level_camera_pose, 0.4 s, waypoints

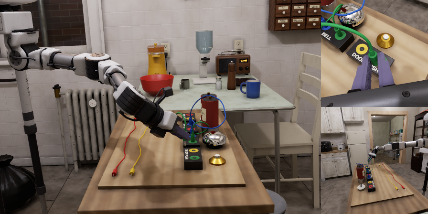R 53 374 1019, 65 63 42, 64 -17 -75, 12. Camera 496, -1 26 96, 100 4 0
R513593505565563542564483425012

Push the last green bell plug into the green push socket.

R520602505569553549558500419000
